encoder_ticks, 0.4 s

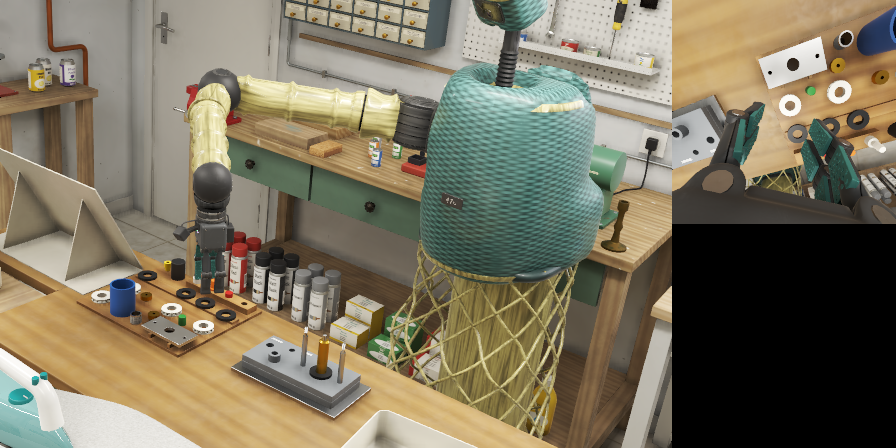R joints 97 52 77 105 -87 -82 -99, 735 -259 143, 0 0 -100, -49 -87 0, 60. Torso joints 681. Camera 1878 1053 1042, -70 -59 -39, -67 74 9
3155,2641,2919,3242,1054,1120,923,60,681

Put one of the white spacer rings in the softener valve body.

3107,2644,2892,3228,1006,1177,886,60,682
